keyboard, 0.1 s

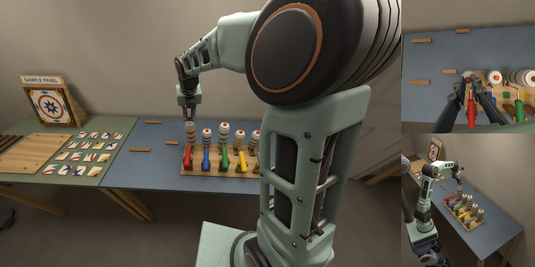R -56 416 528, -6 95 30, 98 0 18, 16. Base. Camera 675, 0 72 70, 100 0 0

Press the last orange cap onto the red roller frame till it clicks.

> a1 f5 q1 x16
